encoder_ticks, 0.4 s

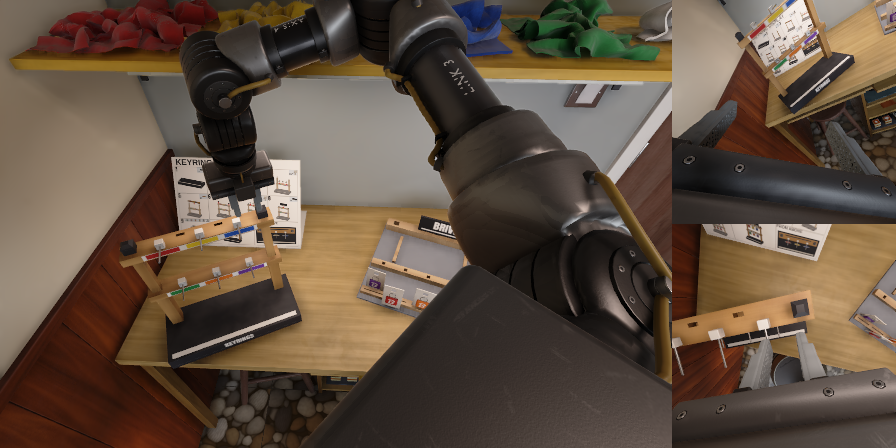R joints 112 32 -118 102 -71 3 0, 574 -272 379, 19 -8 -98, -37 -93 0, 30. L joints -27 34 -24 139 -5 -26 150, 342 139 267, 75 -59 -30, -59 -41 -69, 110. Torso joints 928. Base. Head -45 46. Camera 108 -55 826, 49 -50 -72, -71 -71 0
3318,2408,709,3205,1243,2083,2043,30,1737,2432,1777,3630,1988,1755,3757,110,928,0,0,2048,1535,2568

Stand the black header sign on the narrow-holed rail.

3391,2586,679,3397,1216,2066,1962,30,1736,2433,1778,3630,1989,1755,3758,110,928,0,0,2048,1534,2568
